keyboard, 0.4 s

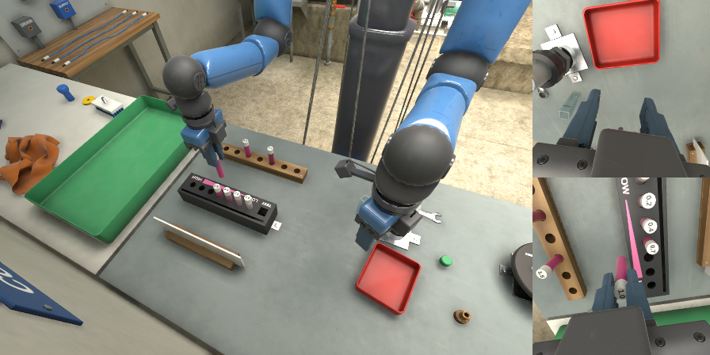R -170 482 435, 1 100 0, -44 1 -90, 15. L 166 484 220, 0 100 0, -80 0 -60, 50. Base. Camera 624, -7 79 60, 100 9 0

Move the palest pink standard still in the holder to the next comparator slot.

R> a26 f7 s32 x3
